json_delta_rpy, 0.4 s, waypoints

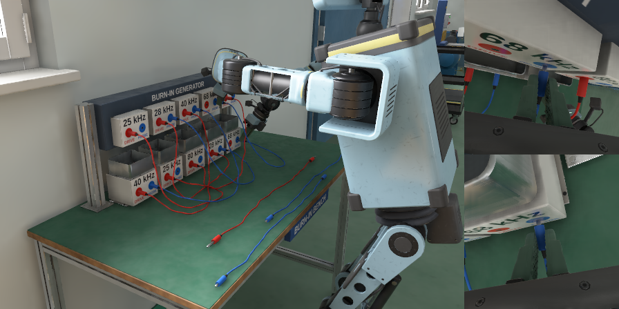R 629 -286 52, 50 22 -84, 1 -97 -25, 11. L 649 -140 248, 48 -42 -77, 0 -87 48, 11. Base. Camera -229 1217 624, 49 -80 -35, -85 -52 0

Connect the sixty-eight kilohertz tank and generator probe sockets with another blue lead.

{"right": {"position": {"x": 20.8, "y": -0.4, "z": 0.5}, "rotation": {"roll": 0.0, "pitch": -0.3, "yaw": -0.1}, "grip": 0.00}, "left": {"position": {"x": 19.8, "y": -0.2, "z": -0.1}, "rotation": {"roll": 0.0, "pitch": -0.5, "yaw": 0.0}, "grip": 0.00}, "base": {"forward": -0.4, "left": 0.0, "turn_left": 0.0}}
